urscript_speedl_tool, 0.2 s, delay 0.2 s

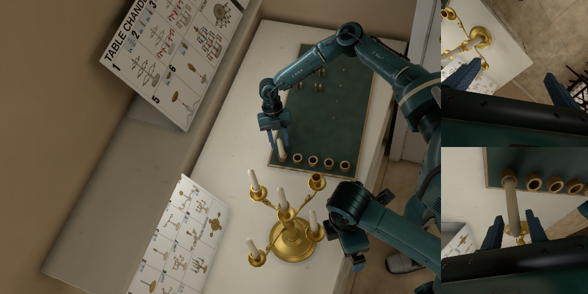R -108 1504 854, 6 87 -50, 99 0 11, 38. L 52 1045 341, 0 100 0, 22 0 -98, 110. Base. Camera 1626, -18 85 49, 98 21 0

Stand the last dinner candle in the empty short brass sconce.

speedl(in_tool([0.000, 0.000, 0.002, 0.00, 0.00, 0.00]), a=5) # right
rq_move(254) # right
speedl(in_tool([0.000, 0.000, 0.000, 0.00, 0.00, 0.00]), a=5) # left
rq_move(0) # left
set_base([0.000, 0.000, 0.00])
